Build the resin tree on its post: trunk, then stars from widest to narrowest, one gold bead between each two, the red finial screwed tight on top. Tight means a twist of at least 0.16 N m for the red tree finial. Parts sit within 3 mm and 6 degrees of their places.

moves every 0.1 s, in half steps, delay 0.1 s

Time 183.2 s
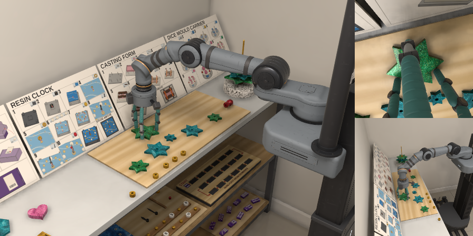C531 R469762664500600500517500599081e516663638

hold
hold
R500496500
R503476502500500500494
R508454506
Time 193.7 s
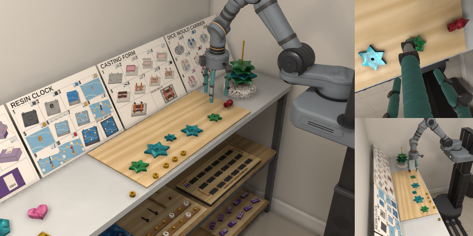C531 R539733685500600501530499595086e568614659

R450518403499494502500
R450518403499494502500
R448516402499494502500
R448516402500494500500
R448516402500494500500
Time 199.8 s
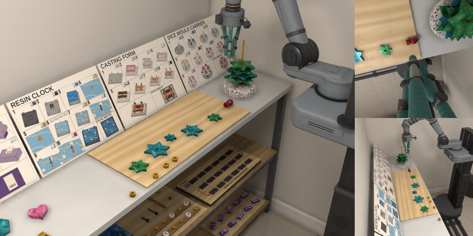C531 R563697728500600500518500598020e594607680

R543458587
R541460583
R535466571
R525476551
R513486530502498501500
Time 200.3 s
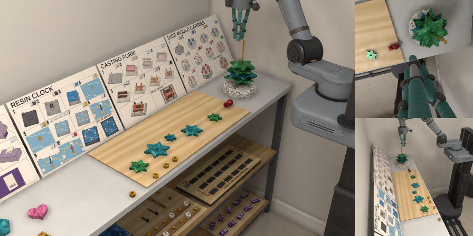C531 R573687747500600500518500598020e600612694

R503494512
hold
hold
hold
R510504520
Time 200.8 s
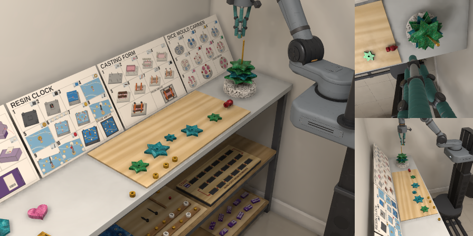C531 R574686749499600500517500598020e600613695

R522506544
R531512563
R533518567500500500500
R525524551
R513526530
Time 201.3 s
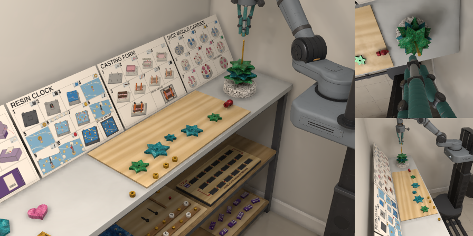C531 R581690762500600499518501598020e603622708

R505524514
R502522504
R499522502
R500522500
R500528500
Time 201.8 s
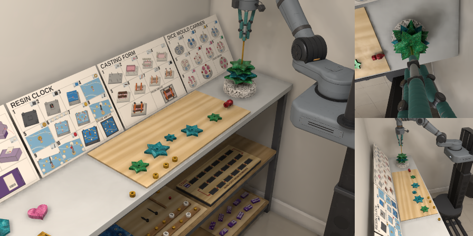C531 R582697764500600500518500598020e603623709

R500538500
R500556500
R500574500
R500582500
R500578500
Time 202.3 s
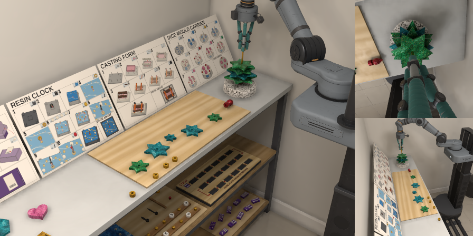C531 R582714764500600500517500598020e602626710

R500564500
R500548500
R500532500
R500520500
R500508500
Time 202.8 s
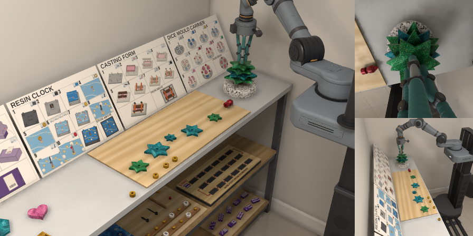C531 R582726764500600500517500598020e600630712

hold
hold
R500496500500500500540
R500494500500500500540
R500492500500500500540
